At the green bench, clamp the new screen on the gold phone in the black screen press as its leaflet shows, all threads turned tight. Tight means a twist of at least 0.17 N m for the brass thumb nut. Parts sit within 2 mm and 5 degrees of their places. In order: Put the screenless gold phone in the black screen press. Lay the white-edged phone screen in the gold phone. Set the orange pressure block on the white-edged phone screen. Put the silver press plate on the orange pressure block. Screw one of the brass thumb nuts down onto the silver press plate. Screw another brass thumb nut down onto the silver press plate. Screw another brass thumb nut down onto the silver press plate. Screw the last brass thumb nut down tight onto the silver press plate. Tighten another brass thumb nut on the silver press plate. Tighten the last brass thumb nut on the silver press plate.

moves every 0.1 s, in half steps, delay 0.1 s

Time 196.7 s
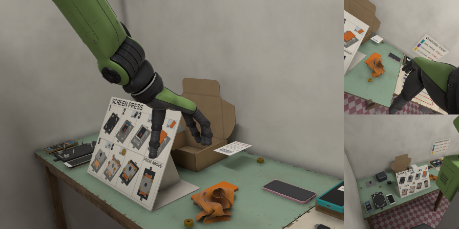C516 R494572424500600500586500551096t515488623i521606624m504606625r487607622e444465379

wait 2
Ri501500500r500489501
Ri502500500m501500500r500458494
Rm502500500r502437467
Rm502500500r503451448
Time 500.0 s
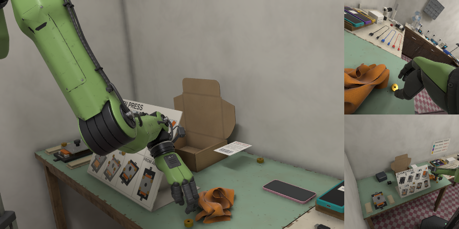C516 R494624455504600498544497410033t515523625i524571626m507571625r490540566e461555412

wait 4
R503502494
R505508489
R505524489
R503536494502500504500
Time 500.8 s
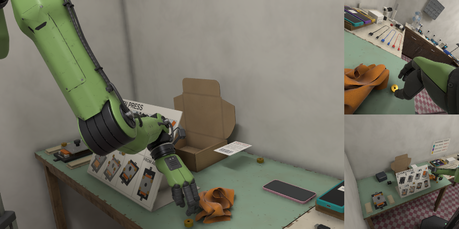C516 R495627454504600498544496410033t515523625i524571626m507571625r490540566e461555412

R500540500
R500534500502500504500
R500526500
R500518500502500502500
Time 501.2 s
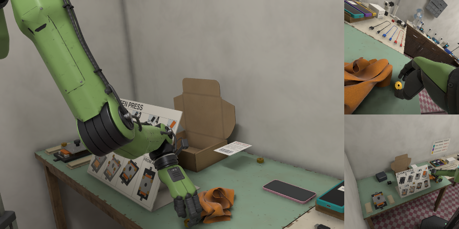C516 R495633454501600499544498410033t515523625i524571626m507571625r490540566e460556414

R500512500
R500508500
hold
hold
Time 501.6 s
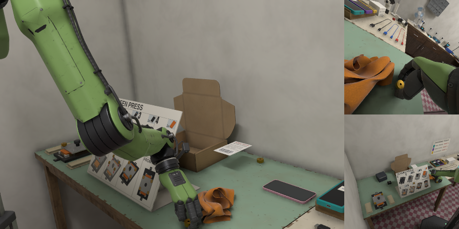C516 R495636454501600499544499410033t515523625i524571626m507571625r490540566e459556415

R498500500
hold
Rt499506500i500495500m500496500
Rt499507500i500489500m500489500
Rt500507500i500494500
Rt500506500i500494500m500495500
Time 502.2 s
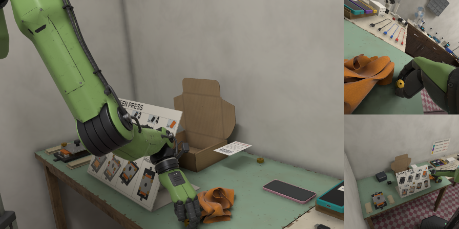C516 R495636454501600500544499410021t515527625i524564626m507564626r490540566e459556415

Rt500506498i500497499m500499499
Rt501514496i499493498m499496498r500500498
Rt502521493i498490496m499492496r500500497
Rt503521493i498489496m499491496r500500497
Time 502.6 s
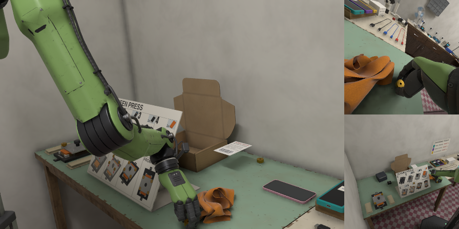C516 R495636454500600500544499410018t514530624i524562626m506562625r490540565e459556415

Rm500491496r500500497
Ri498489496r500500497
Rr500500497
Rr500500497
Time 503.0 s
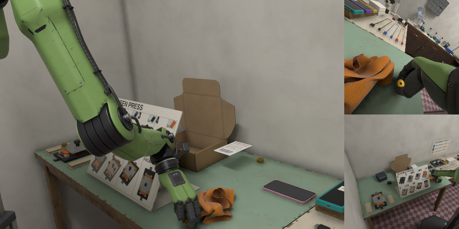C516 R495636454500600499544499410017t514531624i524562625m506562625r490540561e459556415

R500498500
R500494500r500501497
R500486500500500498500
R500476500498500498500
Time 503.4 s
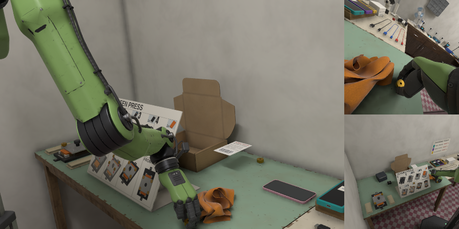C516 R495635454501600499544499410017t515531624i524562625m506562625r490541557e459556415

R500458502496500496500r500501499
R498444502497500494500
R498458500
hold
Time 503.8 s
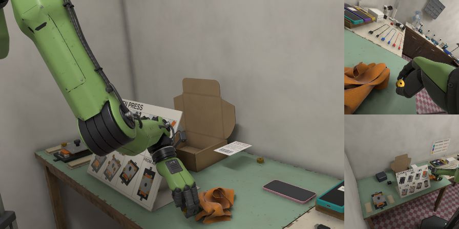C516 R495626454504600498544496410017t515531624i524562625m506562625r490542556e461555412

R500498500
hold
hold
hold
R521488496501498494500
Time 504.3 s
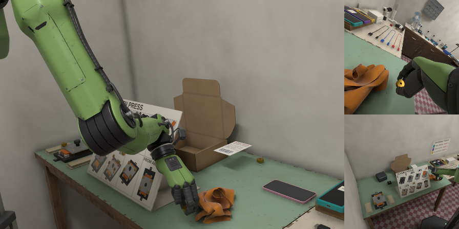C516 R495625454504600498544496410017t515531624i524562625m506562625r490542556e461554411

R543474493501494490500
R568458489502488484500
R580446489502484480500
R586436489502482478500
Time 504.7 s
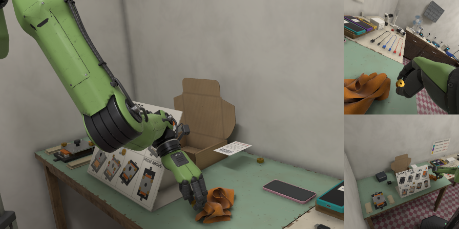C516 R505619452513599499549493413017t515531624i524562625m506562625r490542556e469549407

R583430493501480476500
R580424501501478476500
R576418508500474478500
R569416518500472478500
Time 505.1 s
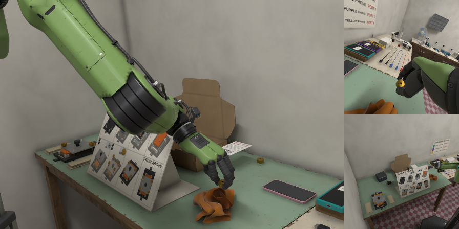C516 R521607451527596502558486420017t515531624i524562625m506562625r490542556e479541403

R560412523500470478500
R551410532498466480500
R542408541498462480500
R529408549496458481500
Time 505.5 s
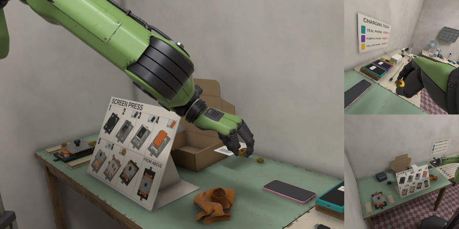C516 R534589456540591510571476434017t515531624i524562625m506562625r490542556e492526400

R514410558496454483500
R495416568494450485500
R478424574491448489500
R460436576487446493500
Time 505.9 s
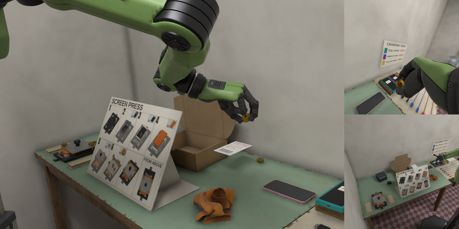C516 R538570468546587521585465461017t515531624i524562625m506562625r490542556e504505403

R444446574485446494500
R426460568484446498500
R417474559484448502500
R427488542486458502500
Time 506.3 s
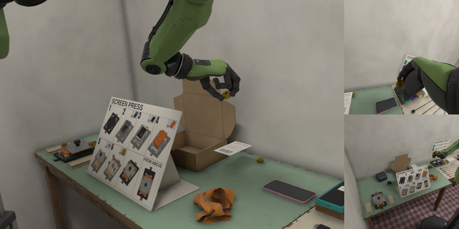C516 R526559484539587529591459499017t515531624i524562625m506562625r490542556e512486417

R447496526488470503500
R470498513
R490498503498494502500
hold
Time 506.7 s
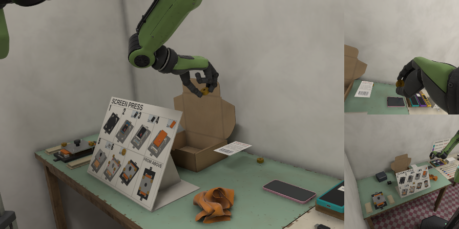C516 R515557491531590529589461523017t515531624i524562625m506562625r490542556e514476429

hold
R500500502
B501500504
B503500512
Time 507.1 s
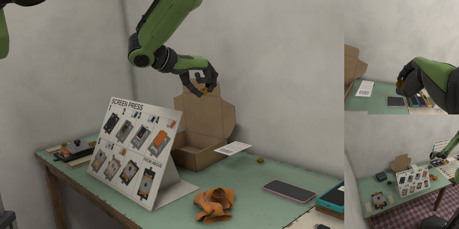C516 R514557490531591529589462524017t515531624i524562625m506562625r490542556e514476428

B506500523
B509500532
B511500541
B513501549
